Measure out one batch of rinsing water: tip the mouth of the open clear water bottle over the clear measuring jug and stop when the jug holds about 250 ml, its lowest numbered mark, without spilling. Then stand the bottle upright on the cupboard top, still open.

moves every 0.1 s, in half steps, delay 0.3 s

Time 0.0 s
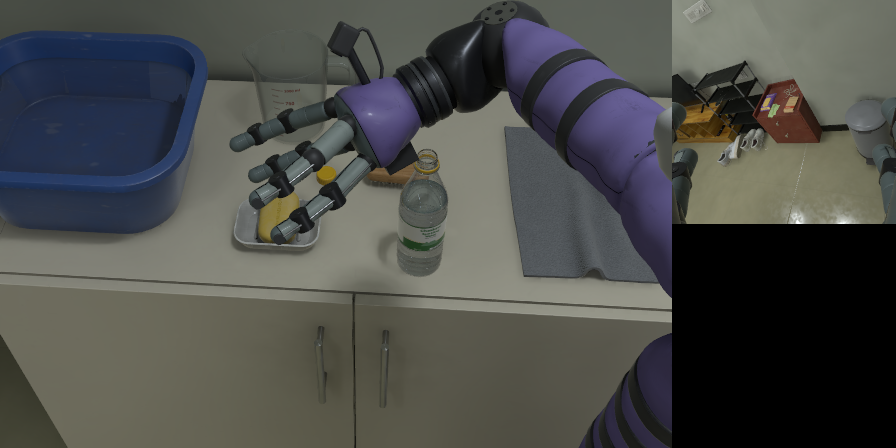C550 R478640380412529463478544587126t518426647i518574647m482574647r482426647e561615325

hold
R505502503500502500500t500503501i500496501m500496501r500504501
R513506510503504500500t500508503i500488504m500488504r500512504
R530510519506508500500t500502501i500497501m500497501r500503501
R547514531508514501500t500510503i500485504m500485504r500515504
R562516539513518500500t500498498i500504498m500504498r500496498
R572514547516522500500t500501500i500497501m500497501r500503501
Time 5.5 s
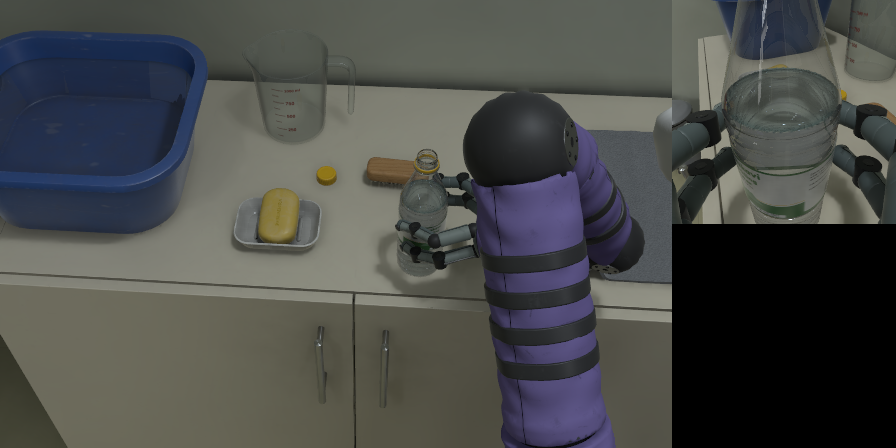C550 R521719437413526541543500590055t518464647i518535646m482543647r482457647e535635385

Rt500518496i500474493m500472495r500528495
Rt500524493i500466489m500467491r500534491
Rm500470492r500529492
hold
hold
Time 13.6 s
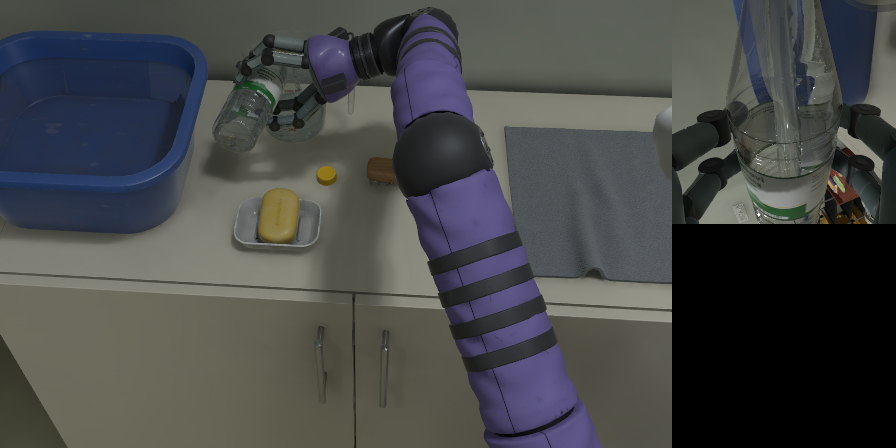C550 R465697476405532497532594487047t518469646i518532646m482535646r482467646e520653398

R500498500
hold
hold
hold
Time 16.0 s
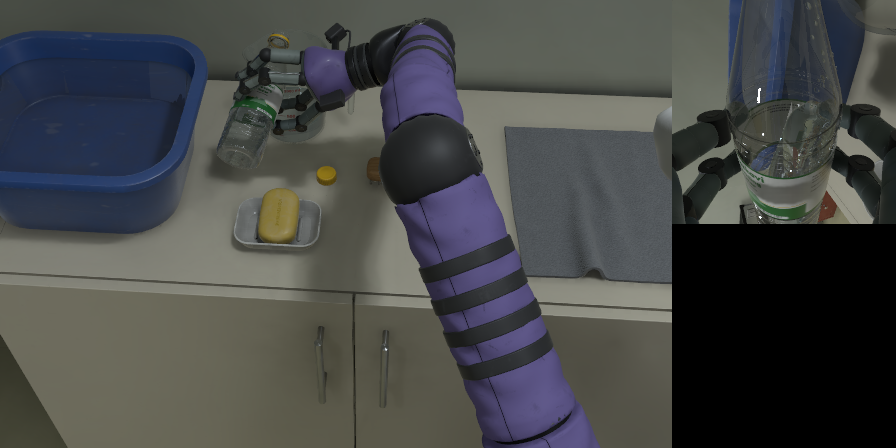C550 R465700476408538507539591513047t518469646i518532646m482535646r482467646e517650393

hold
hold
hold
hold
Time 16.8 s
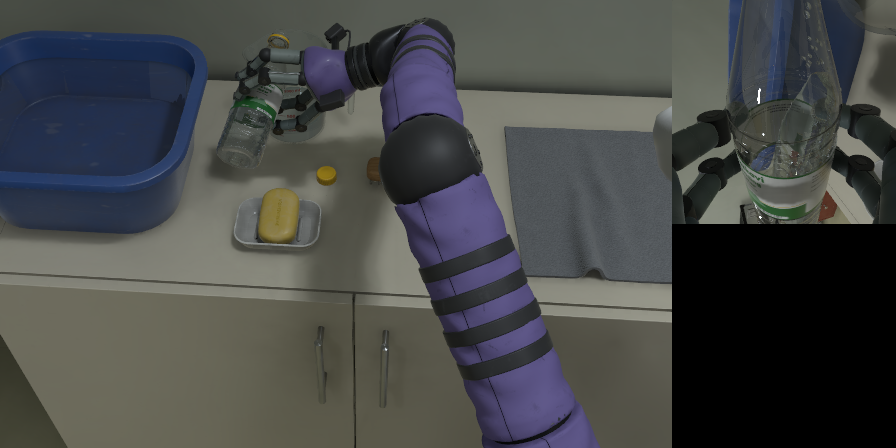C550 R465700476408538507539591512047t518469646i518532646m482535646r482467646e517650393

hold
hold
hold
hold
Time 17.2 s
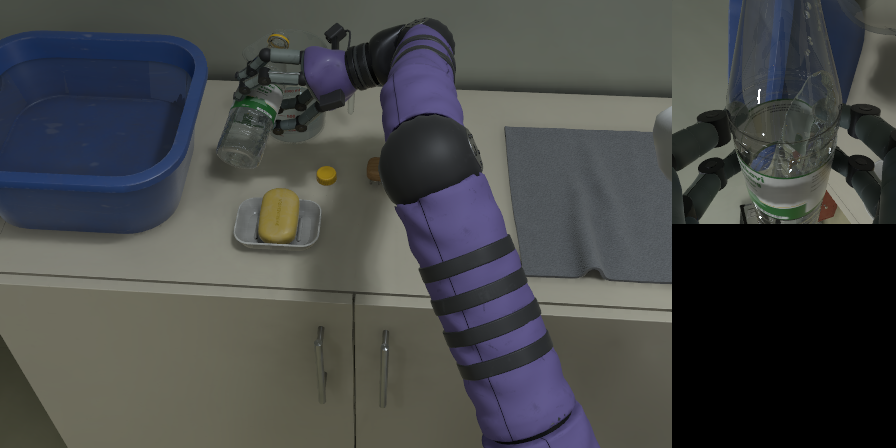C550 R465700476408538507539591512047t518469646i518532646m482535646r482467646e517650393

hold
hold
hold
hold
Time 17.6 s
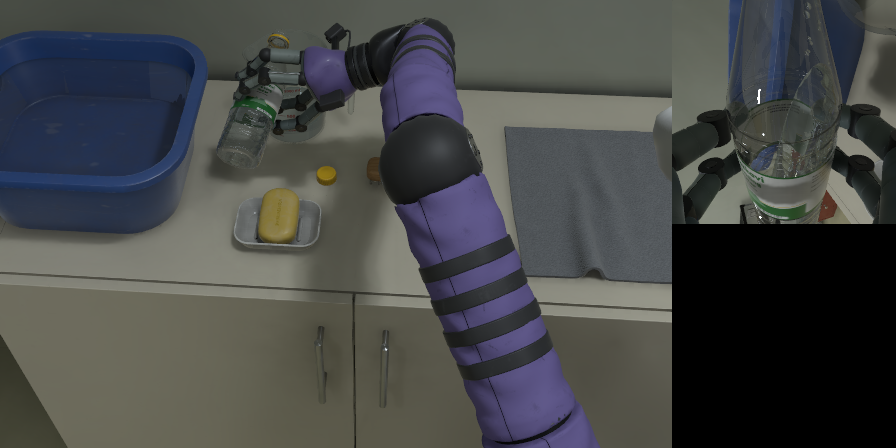C550 R465700476408538507539591512047t518469646i518532646m482535646r482467646e517650393

R501500502504500499500
R501500502510500497500
R504498499517500496500
R512498495523500493500
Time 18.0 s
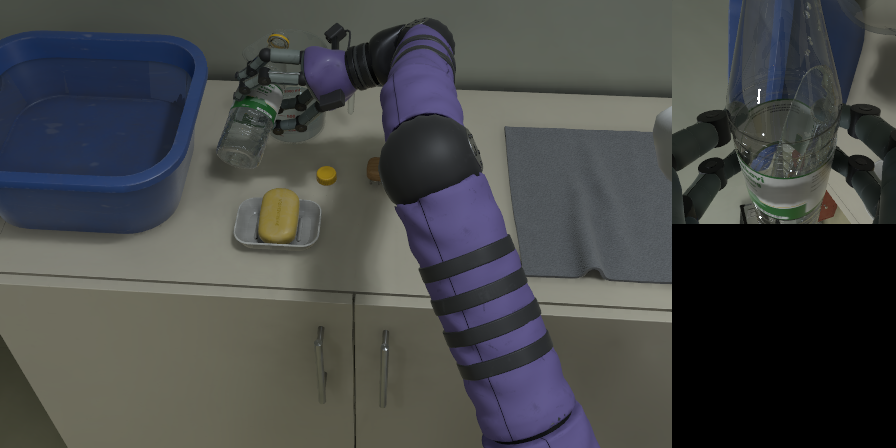C550 R465701476408538507539591514047t518469646i518532646m482535646r482467646e517649393

R525500486529498494500
R539498475533496493500
R557496462535496491500
R568496450535496491500
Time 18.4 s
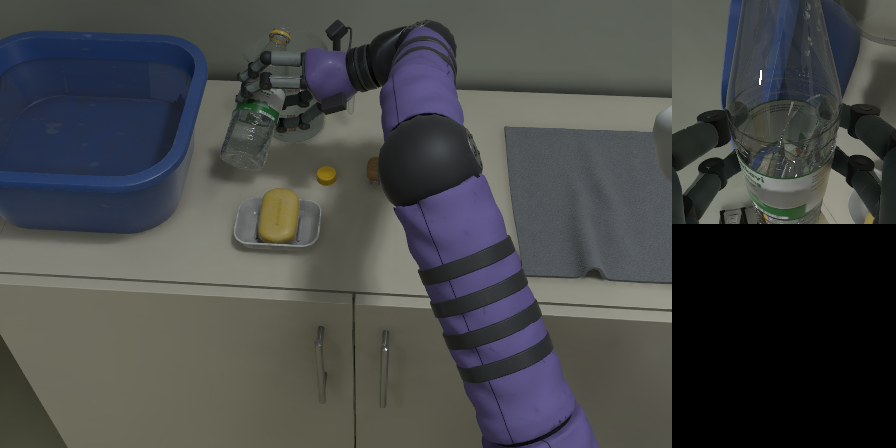C550 R468701475410540514543585529047t518469646i518532646m482535646r482467646e516645390

R572500443535494491500
R574500445535494491500e523462459
R572502446535494491500e521468463
R571506447535492491500
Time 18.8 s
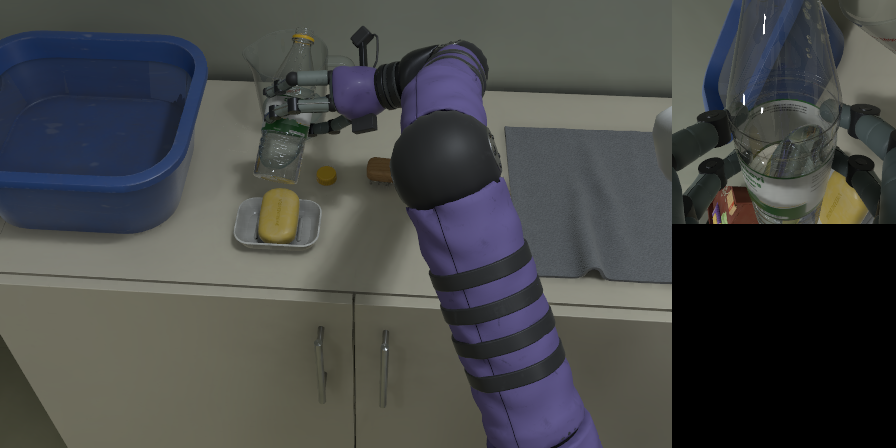C550 R482701465412541523547571553047t518469646i518532646m482535646r482467646e521635380

R569510449536492493500
R566512451536494493500
R563516454534494494500
R562520455534494494500
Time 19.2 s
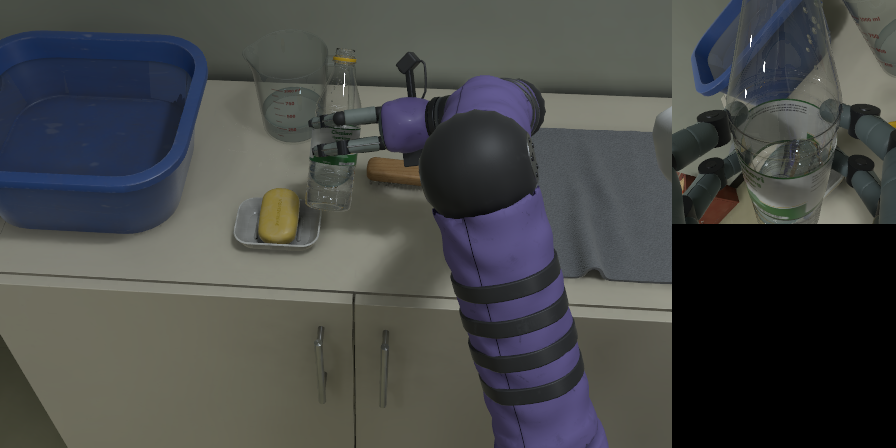C550 R496702455413540529548554570047t518469646i518532646m482535646r482467646e527629373

R557524459534494494500
R551524461536492496500
R544530468534492494500
R538534473530494495500
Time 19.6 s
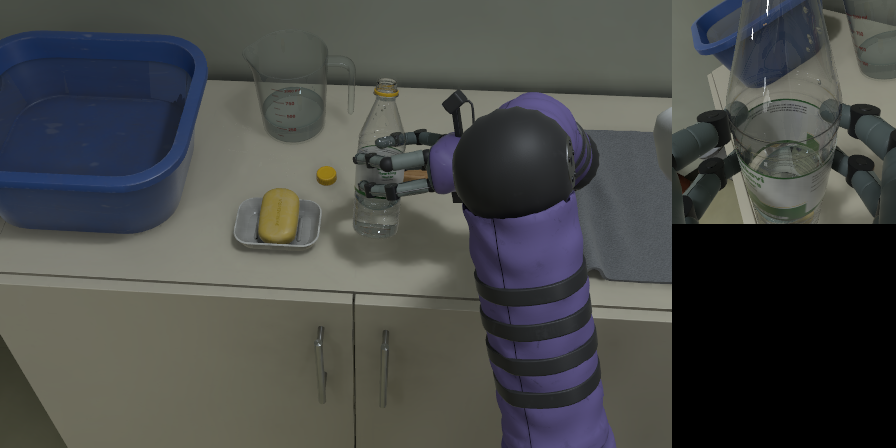C550 R511706444413534537547527584047t518469646i518532646m482535646r482467646e532627372

R527534479524496498500
R520534486517496498500
R509530492510498499500
R505522496
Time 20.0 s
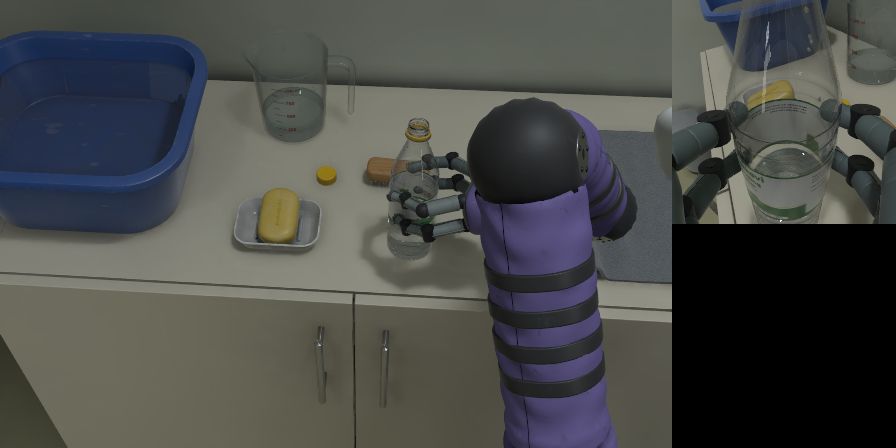C550 R519713438413527541544505590047t518469646i518532646m482535646r482467646e535631379

R502514499
R500508500
R500502500502498499500
hold
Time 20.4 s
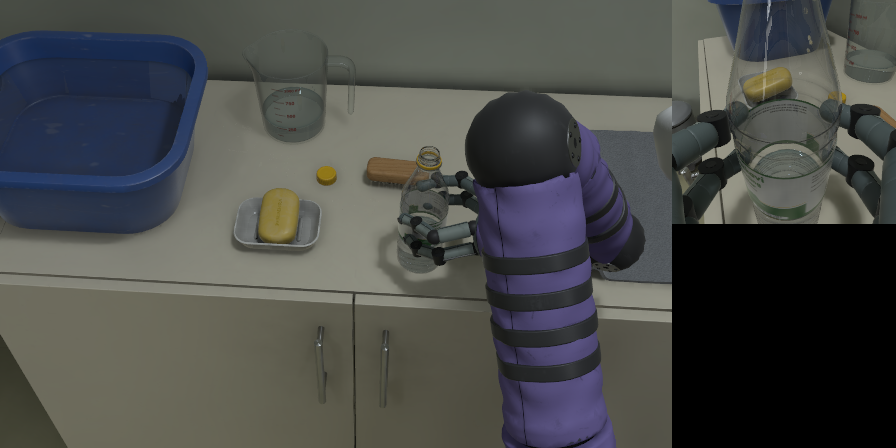C550 R521718437413526541543501590047t518469646i518532646m482535646r482467646e535635385

hold
R500500500
hold
hold
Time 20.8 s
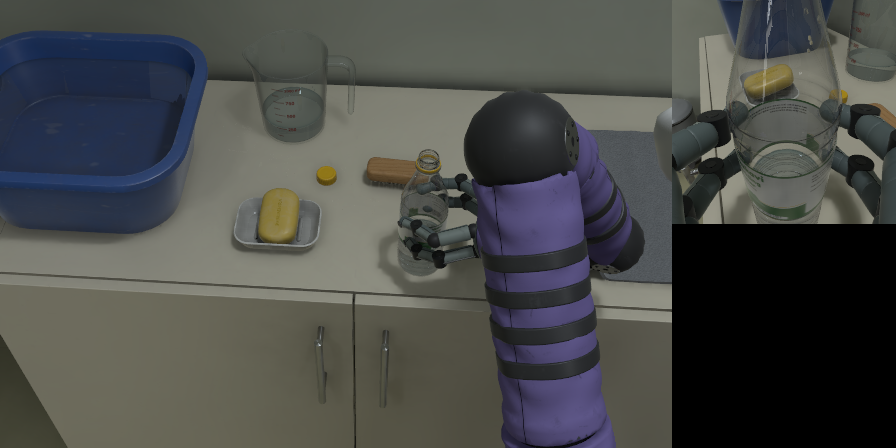C550 R521719437412526541542500591047t519469646i518532646m482535646r482467646e535635385

hold
Rt500521494i500468490m500470492r500527492
Rt500509498i500486497m500487498r500512498
Rt500499500i500500501m500500501r500500501
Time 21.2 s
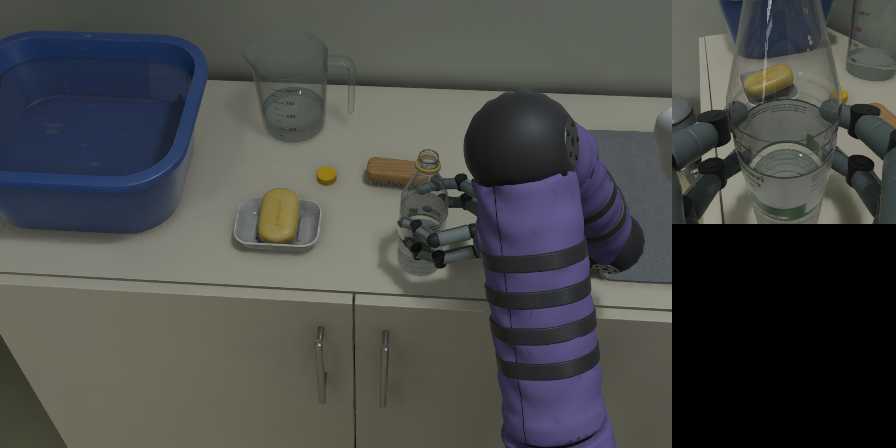C550 R521719437412526541542500591047t519469646i518532646m482535646r482467646e535635385

Rt500499500i500501500m500501500r500499500
Rt500499500i500501500m500501500r500499500
Ri500501499m500501499r500499499
Rt500497500i500503500m500503500r500497500
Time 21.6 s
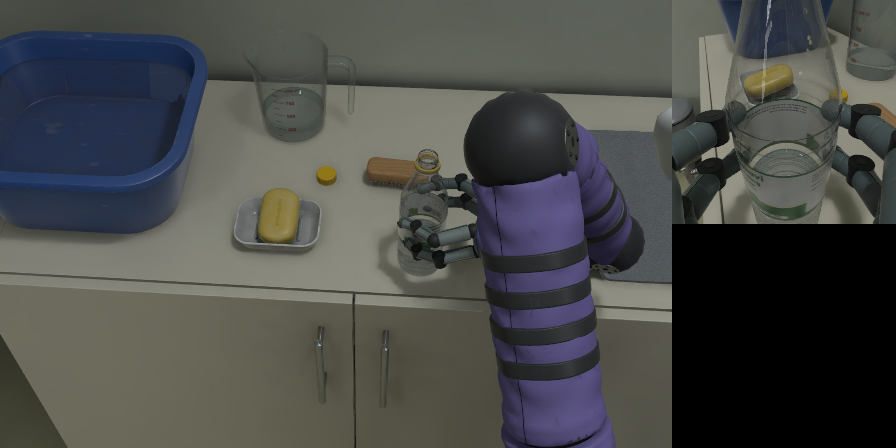C550 R521719437412526541542500591052t519466646i518534647m482537647r482465647e535635385

Rt500489500i500510500m500509500r500490500
Rt500484500i500513500m500512500r500488501
Rt500490500i500509500m500508500r500492500
Rt500497500m500502500
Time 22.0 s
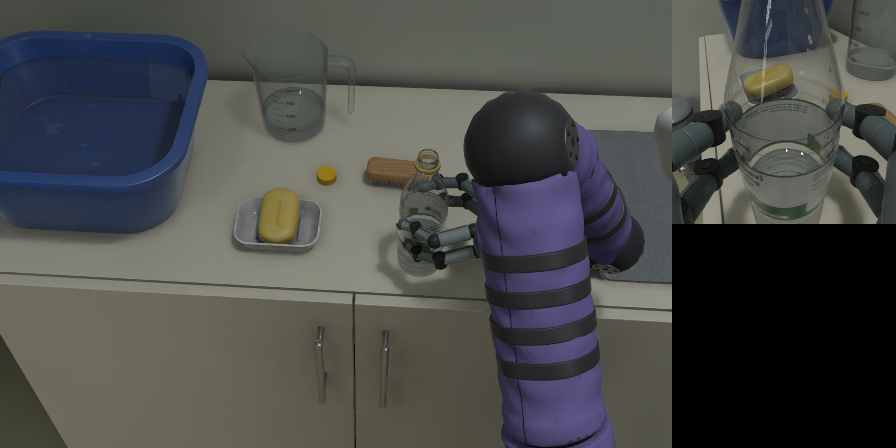C550 R521719437412526541542500591062t519461646i518539647m482542647r482460646e535635385

hold
Rt500499500i500502500m500501500r500498500
R504498499t500495500i500505500m500504500r500495500
R512496495t500499500i500502500m500501500r500498500
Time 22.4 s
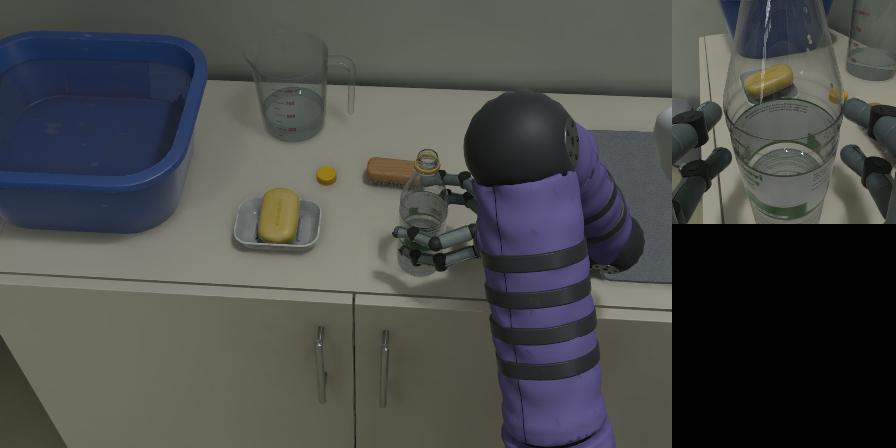C550 R521719437412526541542500591080t519451647i518548647m482549647r482452646e535635385

R521492490t500495500i500506500m500505500r500494500
R529490485t500499500i500501500m500501500r500499500
R538480483499502498500t500494500i500506500m500506500r500494500
R544470481498500494500t500499500i500501500m500501500r500499500
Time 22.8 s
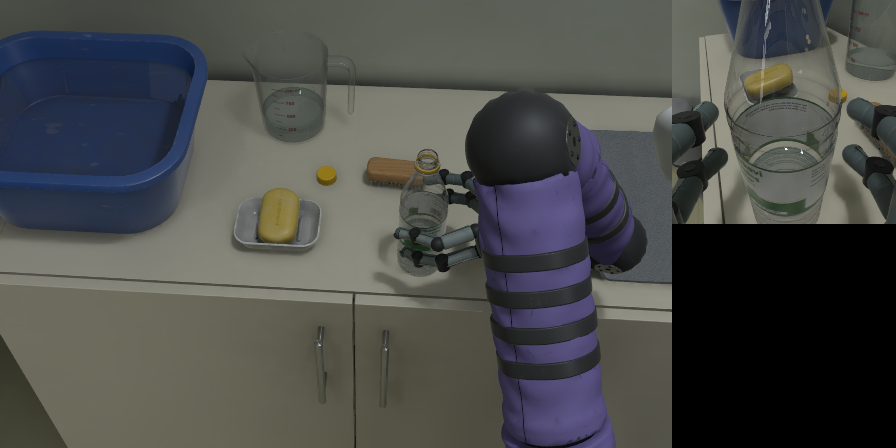C550 R522718436412526541542500591086t519449647i518551647m482551647r482449646e536634385

R547456478495500488500t500495500i500506500m500506500r500494500
R547446481493500485500t500498500i500501500m500501500r500499500
R544436478490500479500t500494500i500506500m500506500r500494500
R546430479488500476500t500491500i500509500m500509500r500491500
